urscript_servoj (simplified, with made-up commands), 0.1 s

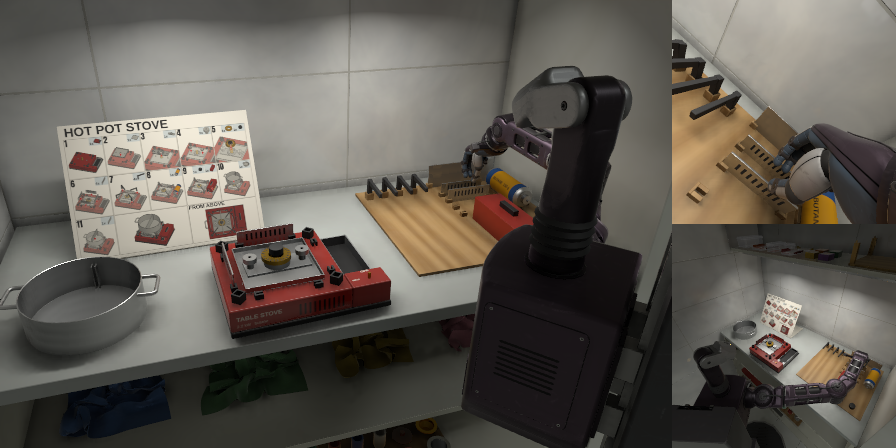R joints 123 90 -119 54 84 -51 6, 388 -714 77, 8 -6 -100, 76 -65 10, 15, tips 12 26 105, 20 53 105, 5 53 105, -8 33 56, -18 33 50. Torso joints 539. Base. Camera -28 599 643, 47 -75 -47, -84 -54 1
servoj([2.1427, 1.5710, -2.0695, 0.9447, 1.4592, -0.8864, 0.1021])
rq_move(209)
set_thumb([0.012, 0.026, 0.105])
set_index([0.020, 0.053, 0.105])
set_middle([0.005, 0.053, 0.105])
set_ring([-0.008, 0.033, 0.056])
set_little([-0.018, 0.033, 0.050])
set_torso([0.539])
set_base([0.000, 0.000, 0.0000])

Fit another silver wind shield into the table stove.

servoj([2.1423, 1.5752, -2.0684, 0.9592, 1.4485, -0.8870, 0.1158])
rq_move(210)
set_thumb([0.012, 0.026, 0.104])
set_ring([-0.008, 0.034, 0.055])
set_little([-0.017, 0.033, 0.050])
set_base([0.000, 0.000, 0.0006])
